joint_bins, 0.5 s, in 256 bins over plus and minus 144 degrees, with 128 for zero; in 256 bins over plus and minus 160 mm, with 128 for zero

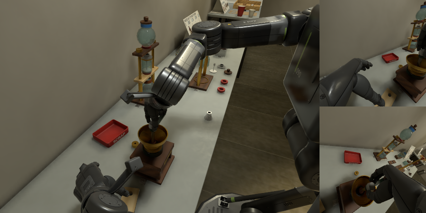R joints 82 -6 -94 76 58 -113 138, 458 50 210, 0 0 -100, 52 -86 0, 25, tips 15 26 125, 23 67 125, 7 66 126, -10 40 66, -22 39 59. L joints 25 39 -13 83 84 -62 -14, 518 253 162, -5 -56 -83, -92 34 -17, 96, tips 15 12 123, 21 -106 124, 4 -106 125, -13 -107 122, -28 -104 102. Torso joints 329. Base. Camera 310 547 650, 20 -79 -58, -96 -26 2

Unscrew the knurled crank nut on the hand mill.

130 130 126 132 128 131 125 17 129 136 126 128 124 127 127 124 127 128 129 126 129 128 127 128 128 128 128 128 128 128 255 128 128 128 128 128 128 128 128 128 128 128 128 128 128 128 127 128 128 128
